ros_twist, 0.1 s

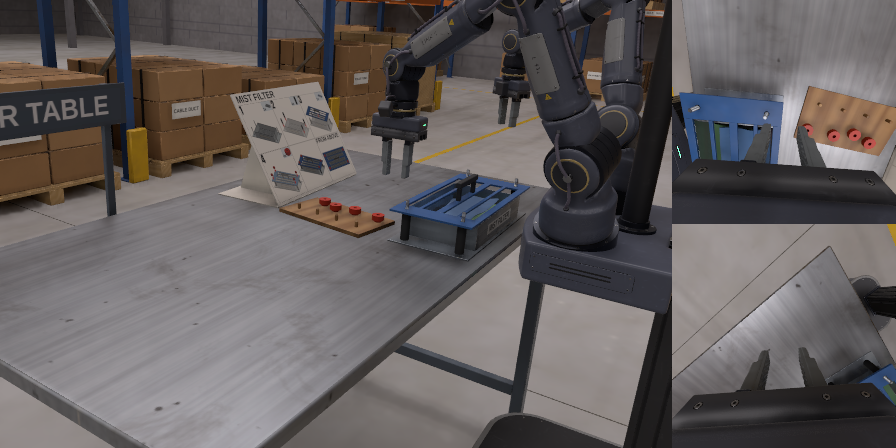R 390 -414 193, 0 0 -100, -82 57 0, 39. L 436 201 155, 0 0 -100, 100 0 0, 35. Base. Camera -144 1409 491, 49 -81 -33, -85 -53 5

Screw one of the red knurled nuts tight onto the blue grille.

right_twist: {linear: {x: 0.000, y: 0.000, z: 0.000}, angular: {x: 0.00, y: 0.00, z: 0.00}}
right_gripper: {position: 0.039}
left_twist: {linear: {x: 0.099, y: -0.080, z: -0.102}, angular: {x: 0.00, y: -0.07, z: 0.03}}
left_gripper: {position: 0.038}
cmd_vel: {linear: {x: 0.000, y: 0.000}, angular: {z: 0.00}}
